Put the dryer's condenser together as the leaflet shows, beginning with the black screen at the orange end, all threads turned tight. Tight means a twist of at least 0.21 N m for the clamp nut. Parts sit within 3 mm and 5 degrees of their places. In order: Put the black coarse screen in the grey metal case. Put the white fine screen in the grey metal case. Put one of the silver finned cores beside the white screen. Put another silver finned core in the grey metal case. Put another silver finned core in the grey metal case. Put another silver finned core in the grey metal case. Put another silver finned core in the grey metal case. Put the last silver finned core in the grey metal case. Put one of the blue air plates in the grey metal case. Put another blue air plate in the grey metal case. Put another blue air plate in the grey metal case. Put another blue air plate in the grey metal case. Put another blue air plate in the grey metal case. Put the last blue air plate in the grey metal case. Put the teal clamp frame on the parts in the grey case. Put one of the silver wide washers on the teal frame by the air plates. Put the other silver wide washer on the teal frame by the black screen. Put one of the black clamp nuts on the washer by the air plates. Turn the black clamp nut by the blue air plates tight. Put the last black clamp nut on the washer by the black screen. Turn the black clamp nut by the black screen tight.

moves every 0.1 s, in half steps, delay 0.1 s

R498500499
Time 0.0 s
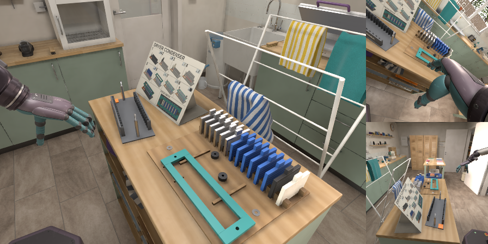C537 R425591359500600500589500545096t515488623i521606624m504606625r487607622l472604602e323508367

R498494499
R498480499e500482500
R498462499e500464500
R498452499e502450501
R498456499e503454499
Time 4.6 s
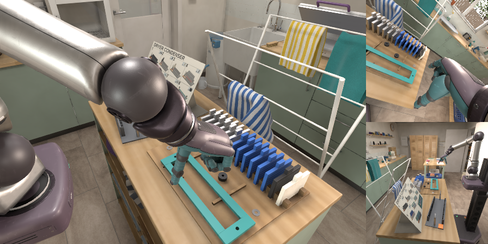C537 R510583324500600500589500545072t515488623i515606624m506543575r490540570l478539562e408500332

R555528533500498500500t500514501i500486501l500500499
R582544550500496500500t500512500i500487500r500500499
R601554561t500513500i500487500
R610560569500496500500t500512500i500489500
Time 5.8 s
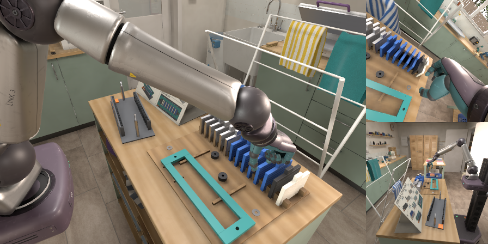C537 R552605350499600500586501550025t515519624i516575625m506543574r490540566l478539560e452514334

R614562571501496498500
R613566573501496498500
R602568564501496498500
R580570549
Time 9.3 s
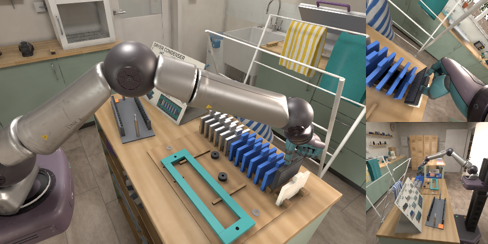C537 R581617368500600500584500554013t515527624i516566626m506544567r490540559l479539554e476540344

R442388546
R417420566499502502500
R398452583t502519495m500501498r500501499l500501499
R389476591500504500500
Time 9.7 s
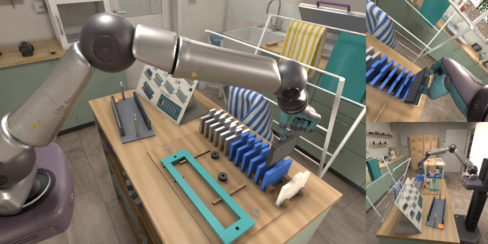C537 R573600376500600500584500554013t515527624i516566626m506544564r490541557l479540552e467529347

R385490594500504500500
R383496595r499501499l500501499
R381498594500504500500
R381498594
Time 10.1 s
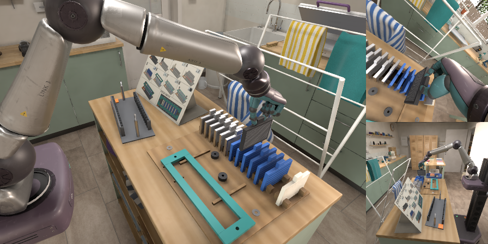C537 R555599391500600500585500552014t515527624i516566626m506545563r490542556l478542551e454519353

R383498595500504500500
R383498595
R383498595499504502500
R383498595
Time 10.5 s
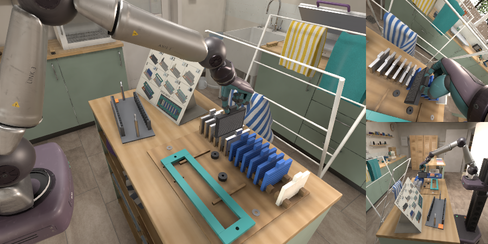C537 R537599406500600500586500550014t515527624i516566626m506545563r490542556l478542551e440512359

R383498595500504500500e418486544
R383498595e418490544
R383498595500504500500
R384498593
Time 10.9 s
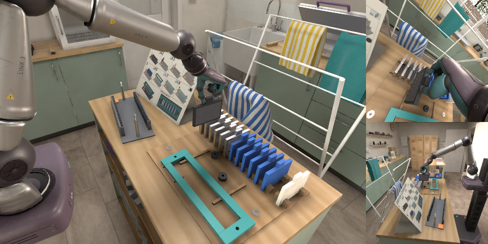C537 R519599421500600500587500549014t515527624i516566626m506545563r490542556l478542551e428510365

R384498593
R384498593500504500500
R384498593
R384498593500504500500
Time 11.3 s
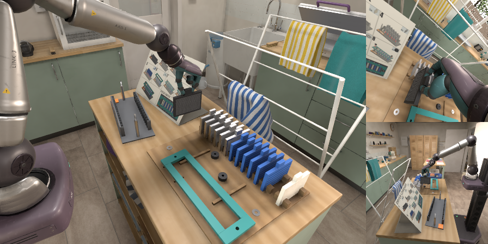C537 R501599436500600500588500547014t515527624i516566626m506545563r490542556l478542551e415509371

R384498593
R384498593500504500500
R384498593
R383498595
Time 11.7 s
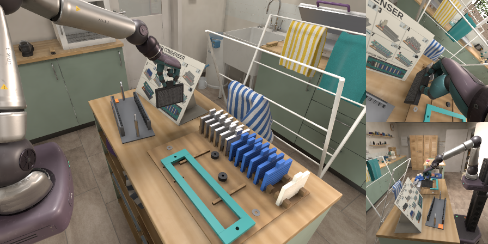C537 R483599451500600500589500545014t515527624i516566626m506545563r490542556l478542551e404511377

R383498595500504500500t503519495i502481494r500501500
R383498595
R384498593500504500500e436542544
R384498593
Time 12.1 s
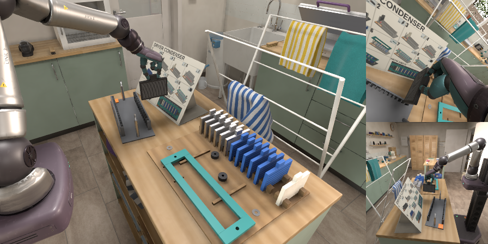C537 R465599467500600500590500544014t516526624i515566625m506545563r490543556l478542551e395516383

R384498593
R384498593500502500500
R383498595502504501500
R381500594
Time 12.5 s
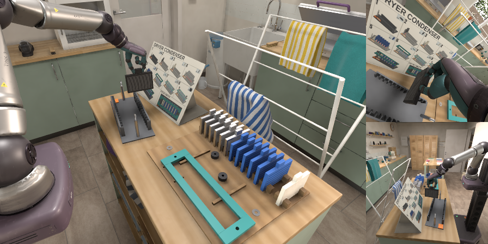C537 R447599482500600499591500542014t517526624i515566625m506545563r490543556l478542551e386523389

R381500594502504501500
R385500591
R398498580500502500500
R415498565500502500500
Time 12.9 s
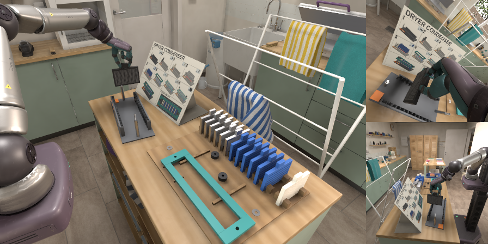C537 R429599497500600500591500540014t517526624i515566625m506545563r490543556l478542551e381532397

R444498542
hold
hold
Rt501519495
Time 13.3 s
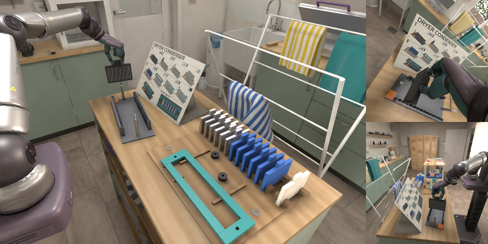C537 R420599504500600500592500540014t517526624i515566625m506545563r490543556l478542551e380540403

hold
hold
R503522499500496500500
R506548501501494498500
R508584502
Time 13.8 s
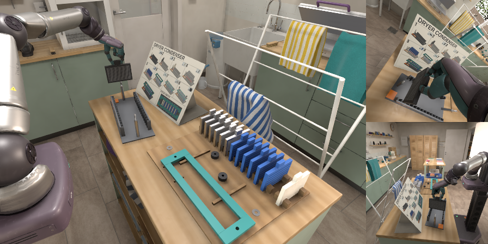C537 R420599504500600500592500540014t517526624i515566625m506545563r490543556l478542551e380540403

R504606500501496498500t500519494
R501602498500498500500
R499586497
R500576496
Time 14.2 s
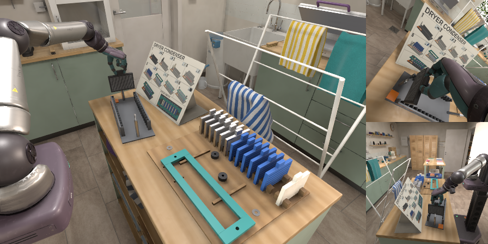C537 R421614505500600500591500542013t516527624i515566626m506545563r490543556l478542551e379544405

R500576496
R500574496
R499564497
R499544497
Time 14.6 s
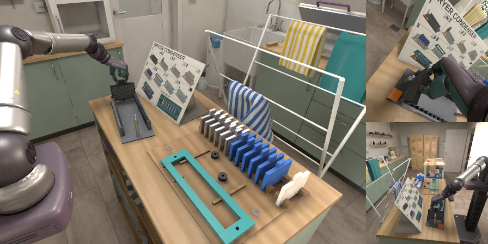C537 R421626505500600500591500542013t516527624i515566626m506545563r490543556l478542551e377549407

hold
hold
hold
hold
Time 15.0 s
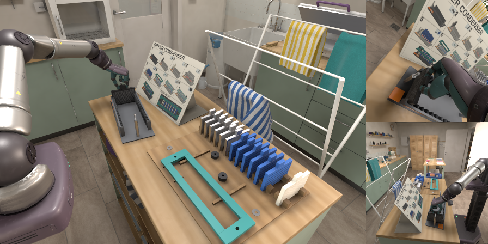C537 R421632505500600500591500542013t516527624i515566626m506545563r490543556l478542551e377552408

R499500497
Rt500514497i502485496
Rt500505499i501495499
R500494496t500499500i500501500
R504472493t500497500i500503500
R512448486t500495500i500505500
R535426467t500489500i501511500m500499505r500498504l501498504
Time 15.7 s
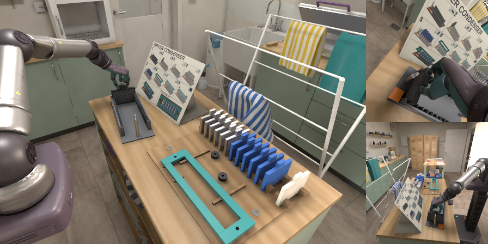C537 R421630505500600500591500542018t515524624i515569626m506545563r490543556l478542551e377551408

R562422443500498500500t500492500i500509500m500498507r500499504l500499503e509432464
R585440422t500496500i500505500m500499507r500498507l501498506e514426459
R602464408500498500500m500500506l500499503
R609484400500498500500i500499500r500499505l500500503
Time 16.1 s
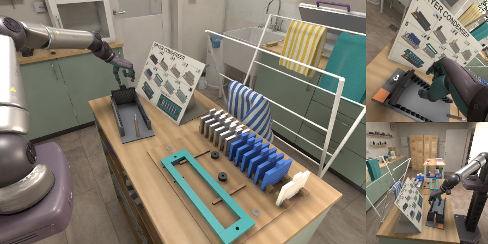C537 R431619497500600500590500543030t515516624i515578626m506543570r490541562l478540556e378541403

R613494396m500501503r500500502l500500502
R613498396500498500500r500500502
R613498396500498500500
R613498396500496500500l501500501
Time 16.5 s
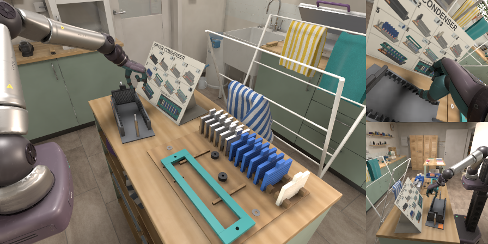C537 R448618481500600500590500544030t515516625i515577626m506544574r490540566l478539558e384531397

R613498396
R613498396
R613498396500498500500
R613498396
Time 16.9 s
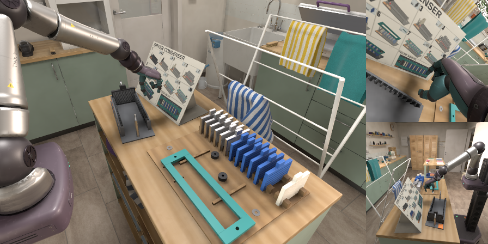C537 R466618466500600500589500546030t515516625i515577626m506544574r490540566l479539559e393523392

R613498396500498500500
R613500396500496500500
R613498396
R613498396
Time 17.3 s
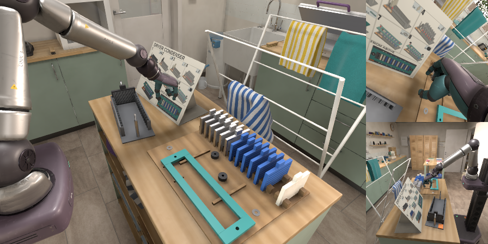C537 R484619450500600500588501547030t515516625i515577626m506544574r490540566l479539559e406517386

R613500396501498498500
R613500396501498498500
R613500396
R613500396500498500500
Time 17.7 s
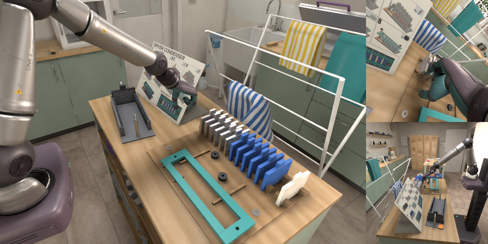C537 R502619434500600500588500548030t515516625i515577626m506544574r490540566l479539559e421514378

R613500396500496500500
R613500396
R615498397
R613500396
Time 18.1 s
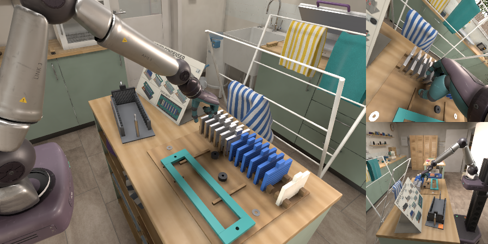C537 R520619419500600499587500550030t515516625i515577626m506544574r490540566l479539559e436514367

R613500396501498498500
R613500396
R613500396502496501500
R613500396
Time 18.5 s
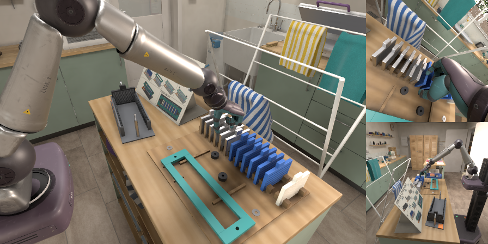C537 R538620403500600499586500550030t515516625i515577626m506544574r490540566l479539559e449516356

R613500396
R613500396501498498500
R613500396501498498500
R613502396
